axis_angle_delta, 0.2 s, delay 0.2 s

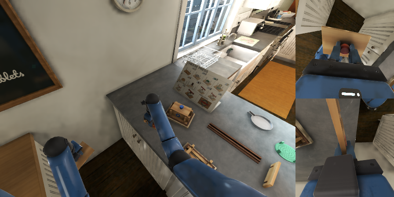R 578 -21 130, -1 0 -100, -77 64 1, 16. L 365 382 141, 19 11 -98, 85 -51 11, 29. Base. Head 0 45. Camera 119 6 829, 70 0 -71, 0 -100 0

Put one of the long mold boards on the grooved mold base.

right position: -0.4 -0.3 0.3; rotation: 0.63 -0.78 0.00 0.4; gripper: 0.0
left position: -0.4 -0.4 0.3; rotation: 0.65 -0.76 0.01 0.4; gripper: 0.0
base: -6.2 -4.1 -3.0
